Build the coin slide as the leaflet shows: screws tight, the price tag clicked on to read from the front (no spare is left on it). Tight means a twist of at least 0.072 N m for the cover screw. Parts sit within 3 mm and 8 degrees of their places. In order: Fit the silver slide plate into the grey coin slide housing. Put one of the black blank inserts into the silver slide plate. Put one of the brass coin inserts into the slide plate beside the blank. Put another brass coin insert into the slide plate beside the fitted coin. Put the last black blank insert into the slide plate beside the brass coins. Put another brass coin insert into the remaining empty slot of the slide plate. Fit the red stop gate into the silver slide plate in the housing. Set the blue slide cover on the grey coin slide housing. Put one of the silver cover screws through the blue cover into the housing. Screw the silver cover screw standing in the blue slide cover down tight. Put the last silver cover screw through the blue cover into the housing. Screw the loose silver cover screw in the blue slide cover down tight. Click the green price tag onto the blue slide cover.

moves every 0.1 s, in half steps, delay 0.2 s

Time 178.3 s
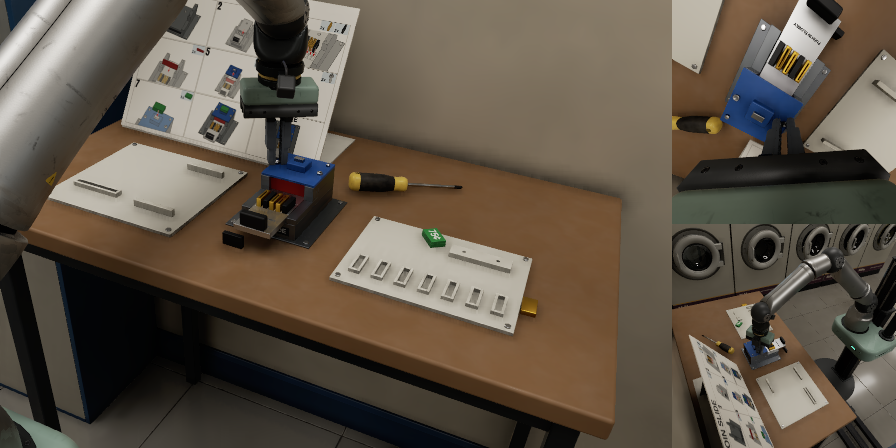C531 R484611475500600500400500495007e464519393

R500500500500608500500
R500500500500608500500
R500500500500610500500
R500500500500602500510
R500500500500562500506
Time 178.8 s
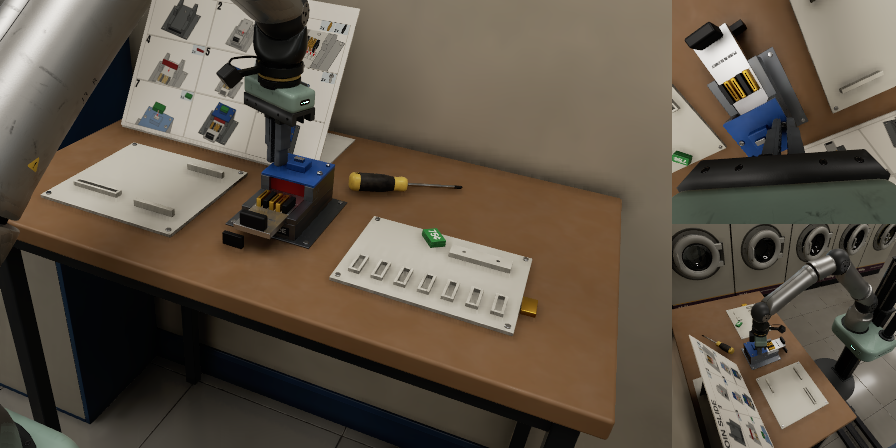C531 R484611475500600500437500577007e458518395

R500500500500520500500
hold
R500500500500500500500
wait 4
R500502500
hold
hold
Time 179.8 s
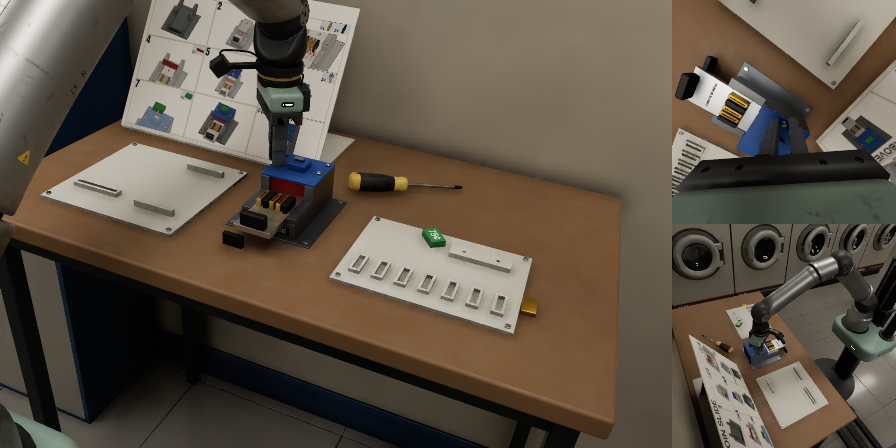C531 R484611475500600500471500596013e455517396

hold
R500500500500500500486
hold
hold
hold
hold
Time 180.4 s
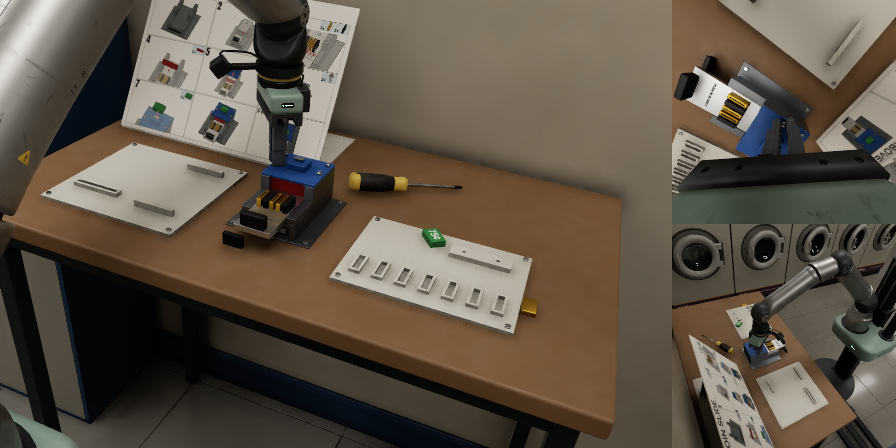C531 R484611475500600500471500596008e455517396

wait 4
R500500500500506500500
R500500500500518500500
R500500500500528500500
R500500500500526500500
R500500500500488500500
hold
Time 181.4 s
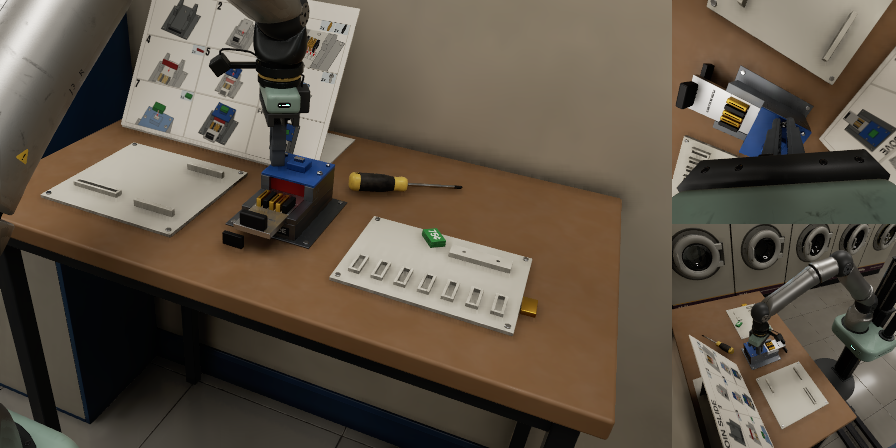C531 R484611475500600500485500599007e453517397

hold
hold
hold
R500500500500500500510
R500500500500500500507
hold
